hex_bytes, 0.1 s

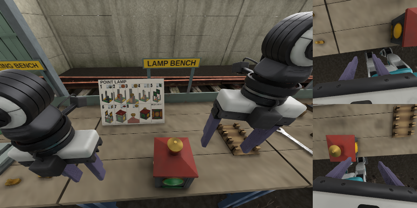R 197 275 169, -1 100 0, 99 1 -16, 100. L -187 335 112, 0 100 0, 100 0 6, 54. Base. Head -9 37. Camera 544, 0 61 80, 100 0 0

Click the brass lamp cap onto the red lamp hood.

7FC832808800800800376800800800800800800937800800800800800
